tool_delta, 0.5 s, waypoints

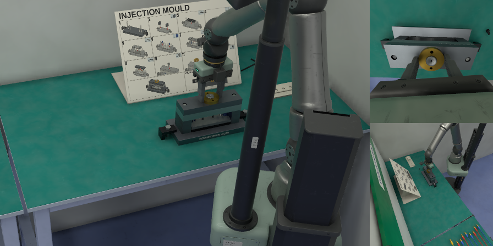R 148 1047 1511, 0 100 -1, 87 0 50, 55. Base. Camera 1173, 4 61 79, 100 -7 0

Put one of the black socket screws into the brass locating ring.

R500500498500500499513
